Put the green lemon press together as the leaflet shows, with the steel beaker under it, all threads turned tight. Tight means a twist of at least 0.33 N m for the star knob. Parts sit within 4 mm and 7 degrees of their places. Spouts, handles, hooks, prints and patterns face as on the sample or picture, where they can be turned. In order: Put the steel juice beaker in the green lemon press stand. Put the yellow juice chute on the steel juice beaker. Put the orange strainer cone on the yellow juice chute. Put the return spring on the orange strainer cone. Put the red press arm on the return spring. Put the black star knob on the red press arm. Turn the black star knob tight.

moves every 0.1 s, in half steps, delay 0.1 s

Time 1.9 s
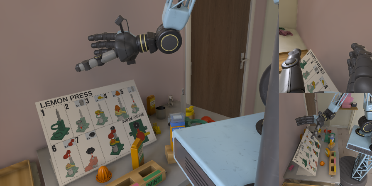C518 R458520414402513511507469595152t500408676i530590678m500590678r470590678e563413358

hold
B496500500
B487500500
B474500500
B461500500
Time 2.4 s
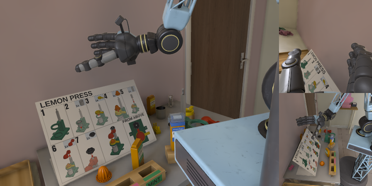C518 R458520412401513511506469595152t500408676i530590678m500590678r470590678e563413356

B450500500
B441500500
B435500500
B432500500
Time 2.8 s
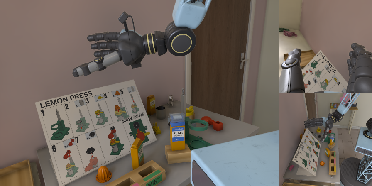C518 R464520391401513511506469595152t500408676i530590678m500590678r470590678e568413338

B433500500
B436500500
B442500500
B450500500
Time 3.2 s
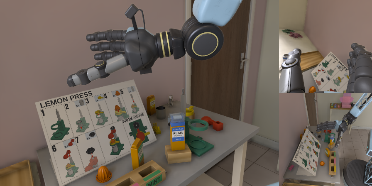C518 R470520365402513511507469595152t500408676i530590678m500590678r470590678e575413311

B462500500
B475500500
B488500500
hold
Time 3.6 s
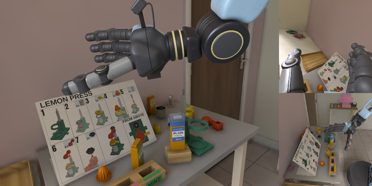C518 R474520351402513511507469595152t500408676i530590678m500590678r470590678e579413295

hold
hold
hold
hold
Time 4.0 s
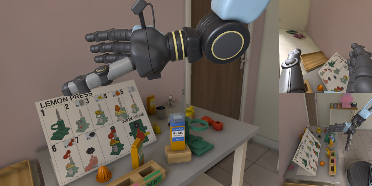C518 R474520351402513511507469595152t500408676i530590678m500590678r470590678e579413294

Ri500505498r500505498
Ri500516492r500516492
Ri500522488r500522488
Ri500523486r500523486
Ri500516489r500516489
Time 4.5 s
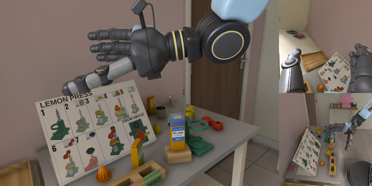C518 R474520351402513511507469595152t500408676i530603672m500590678r470603672e579413295

Ri500513490r500513490
Ri500509493r500509493
hold
R502500502t500502500m500499500
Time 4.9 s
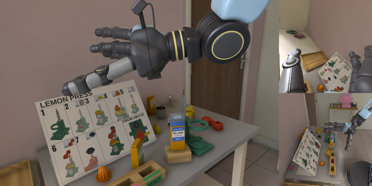C518 R474520351402513511507469595152t500407676i530622659m500590678r470622659e579413295

R510504519500508498500t500505500m500495500
R519508541501516494500t500508500m500492500
R531512564499524490500t500510500m500490500
R541514581499530488500t500510500m500490500
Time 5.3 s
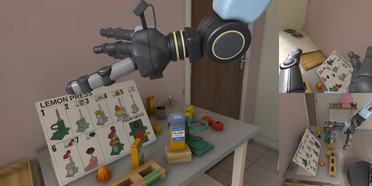C518 R475521355402515516511469594150t500412676i530625657m500585679r470625657e579413294

R546516592497536488500t500505502i500498502m500491503r500498502
R545518594498538486500t500496499i500500499m500501499r500500499
R543518596496538485500t500498499m500500499
R543518598493536487500t500502499
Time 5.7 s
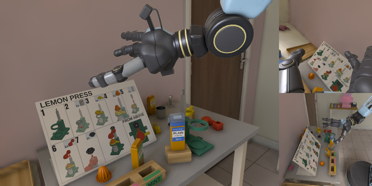C518 R484524373410523537529469590133t500419677i530624658m500575680r470624658e581412293

R545518598491536489500t500505499i500503497m500499499r500503497
R545518598491536489500t500509502i500503497m500487502r500503497
R545518596489536489500t500519503i500500499m500470502r500500499
R545518598489536491500t500501500i500505496m500502500r500505496
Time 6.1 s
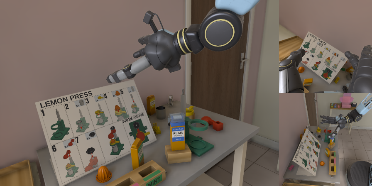C518 R493528393423533556548470583129t500422676i530620661m500574678r470620661e581413295

R545518598487536490500i500503497r500503497
R545518598487534492500t500492498i500503497r500503497
R543516598485534492500i500505496r500505496
R545518600485532494500i500505496m500502499r500505496
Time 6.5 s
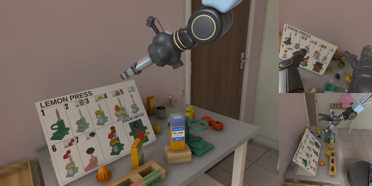C518 R503532413440542568564474572126t500424677i530618663m500573679r470618663e578414300

R543518600482532496500i500505496r500505496
R545518600482530496500i500505496r500505496
R545518600480530498500
R545518600480528498500
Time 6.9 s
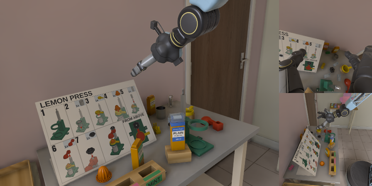C518 R512536433457552573578480560129t500423676i530622660m500575678r470622660e575417309

R544518602480528500500i500503497r500503497
R544516602480526502500
R545516600479526504500
R549516600479524504500
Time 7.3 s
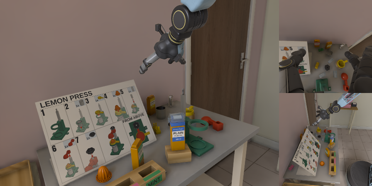C518 R521540454471563572588488546129t500423676i530622659m500575678r470622659e573422321

R543516596479520504500
R542516589481518506500
R532512568485514504500e523534559
R523508547490510503500e517524542
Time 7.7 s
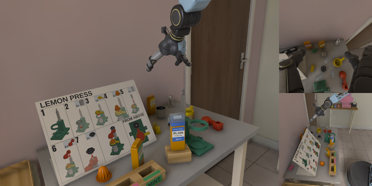C518 R530544473479573565594497533129t500423676i530622659m500575678r470622659e576430336

R511502523e508512521
R503500508500502502500
hold
hold
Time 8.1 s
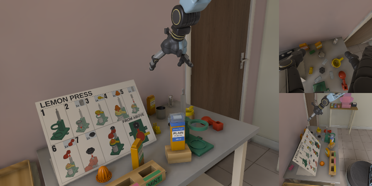C518 R534545480481576562596500529129t500423676i530622659m500575678r470622659e578434342

R500518500500496500500t500501500i500502498m500499500r500502498
R498538502500492500500t500505500m500495500
R497560506502486500500t500508500m500492500
R493570507504482500500t500510500i500503497m500489500r500503497
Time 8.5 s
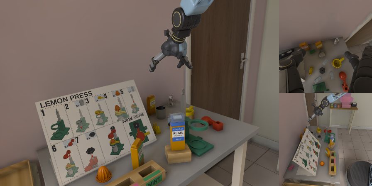C518 R533549480479576562595500531127t500424676i530621660m500574678r470621660e580435344

R493582507502482502500t500509500m500489500
R493586509502480502500t500507500m500489500
R493588509502480502500t500505500m500489500
R493588507504480502500t500506499m500488500
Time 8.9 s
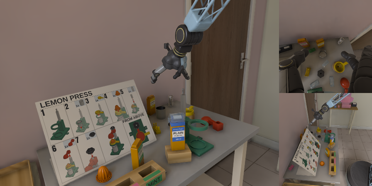C518 R531564481471575560590500543104t500434676i530621661m500561678r470621661e588443355

R493588507504480502500t500507499m500488500
R493586507504480502500t500508500m500495500
R495578507502482502500t500509500m500496500
R495566505502484502500t500509500m500498500
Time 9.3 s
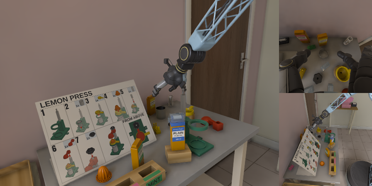C518 R530582483463573557583499555085t500440676i530621661m500549678r470621661e599456367

R495548505502488502500t500509500
R498532504502492502500t500505500i500503497m500487499r500503497
R498516502500496502500t500501500i500504496m500499500r500504496
Rt500502500
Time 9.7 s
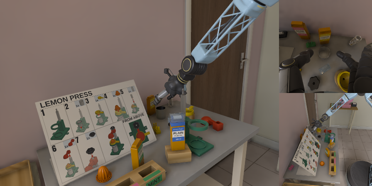C518 R528593484457572554578500563073t500449676i530620661m500545678r470620661e607466374

hold
hold
R496522502m500498500
R491546505t500504500m500495500
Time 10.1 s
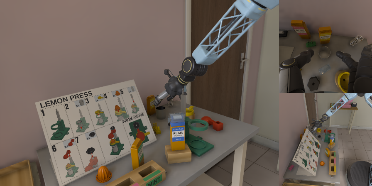C518 R528594484456572554578500563072t500451676i530620661m500546678r470620661e608467375

R489560507t500505500
R491554509t500505500m500497500
R493544509t500503500m500496500
R493538509t500508499i500502498m500487498r500502498
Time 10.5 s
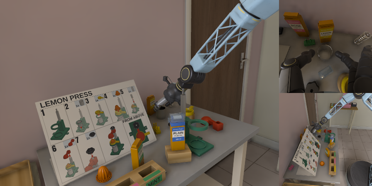C518 R527604485456572554578500563064t500454676i530620661m500541678r470620661e606474379

R495522505t500501500i500505496m500498500r500505496
Rt500501500m500503500
Ri500505496r500505496
Rt500499500i500504496r500504496
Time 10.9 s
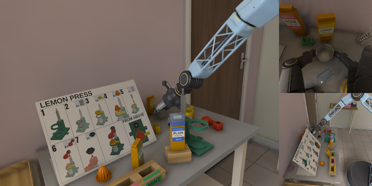C518 R526609486456572554578500563056t500458676i530621660m500537678r470621660e604479382

R498500500t500502500i500502498m500498500r500502498
R498502500t500505500m500494500
R498502500498500498500t500509500m500490500
Rt500511500m500490500
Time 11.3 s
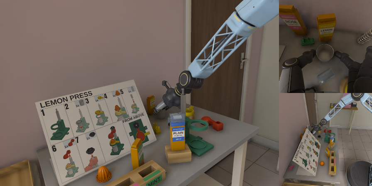C518 R525609486456572554578500563056t500459676i530624657m500538678r470624657e604479382

R498500498t500503499i500499501m500496499r500499501
Rt500510497i500495504m500483495r500495504
R500498500t500519494i500493506m500469489r500493506
R500488500t500523493i500492506m500464487r500493506
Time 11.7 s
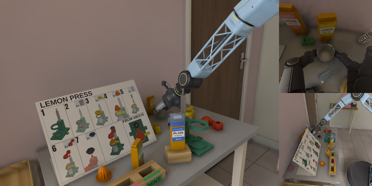C518 R525609486457573553578500563048t500463676i530623658m500534678r470623658e603478382

R500474500t500525492i500492506m500464486r500492506
R500458500i500492506r500492506
R500450500i500492505r500492506
R500452500i500492505m500464487r500492505
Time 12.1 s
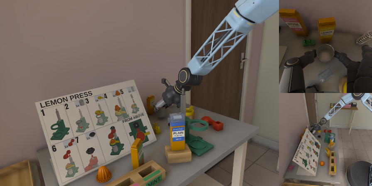C518 R525605486457573553578500563045t500464675i530614666m500533677r470614666e603475380

R500464500i500492505r500492505
R500480500i500492505r500493504
Ri500492505r500493504
Ri500492504r500494503
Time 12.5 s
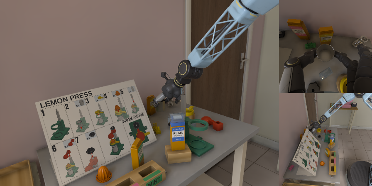C518 R525597486457573553578500563045t500464675i530604672m500533677r470605672e604471377

hold
R502500498r500496502
R518492484500498500500i500497501r500496501
R536484468500496500500
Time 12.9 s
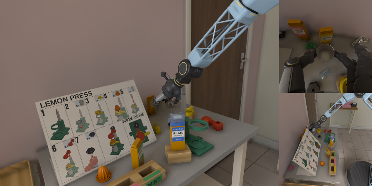C518 R525597486457573553578500563045t500464675i530597676m500533677r470599675e604471377

R559474446500494500500r500497501
R568470433500494502500
R577466428500492502500
R579466427500492500500
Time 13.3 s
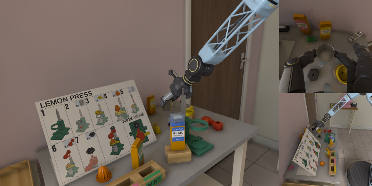C518 R535593477455573552576500565045t500464675i530594676m500533677r470595676e616464372

R579468427500492500500
R573468428498492502500
R575468430498492502500
R574468432500492502500
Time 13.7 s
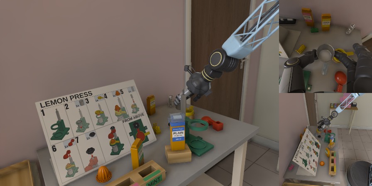C518 R550586462453572550573500569045t500464675i530594676m500533677r470595676e635457361

R573468430500492500500
R573470430498492500500
R573472426498490502500
R572478420498490502500e596502417
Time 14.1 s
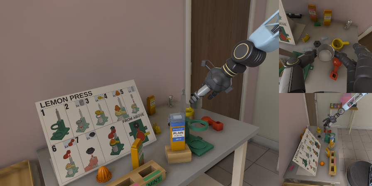C518 R565580448451573548569499572045t500464675i530594676m500533677r470594676e653453347

R567490411500490502500e584504419
R552506403500488502500e577510425
R536526401500488502500e571520442
R519544406498488502500e557526462
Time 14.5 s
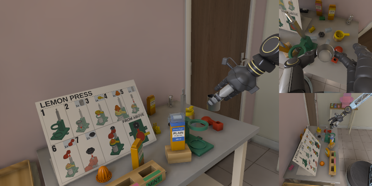C518 R578578430447572544564500577045t500464675i530594676m500533677r470594676e670453330

R496560411498490500500e537530490
R479572417498490500500e518532514
R469582422500490500500e506534533
R464582427500492502500
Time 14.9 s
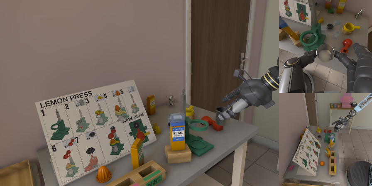C518 R579588412444572541559500581045t500464675i530594676m500533677r470595676e678458327

R471562452498494500500
R478546463
R488526480
R493510491
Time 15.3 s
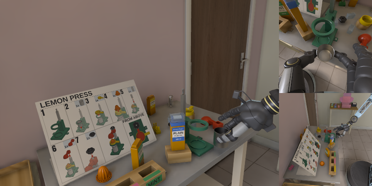C518 R573601401442572538555501584045t500464675i530594676m500533677r470594676e678464335

hold
R500498500
hold
R489500505
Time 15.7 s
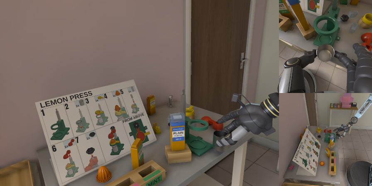C518 R572603400442572537555501584045t500464675i530594676m500533677r470594676e677464336

R472500515500498500500
R457500523
R451498526
R453498527502500498500
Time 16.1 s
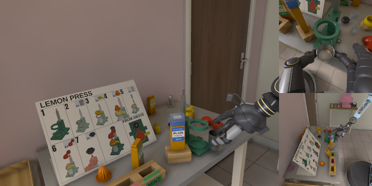C518 R568603402441572537554501584045t500464675i530594676m500533677r470594676e673464340

R459500525
R463500522
R465498522
R470500519
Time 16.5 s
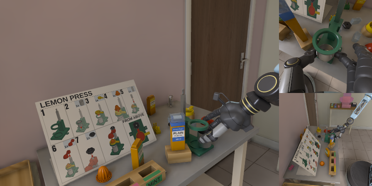C518 R559603407442572537554500584045t500464675i530594676m500533677r470594676e664463348

R478506514
R489510507
R496514504
R498512500
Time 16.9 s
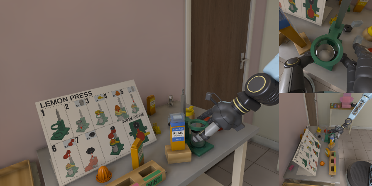C518 R554604410442572537554500584045t500464675i530594676m500533677r470594676e659464352

hold
hold
hold
R500500500t500523493m500466487
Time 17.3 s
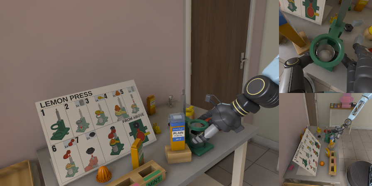C518 R554606410442572538554500584045t500464675i530594676m500533677r470594676e659465353

Rt500511498m500483496
R500502500t500499500m500499500
Rm500501500
Rt500499500
hold
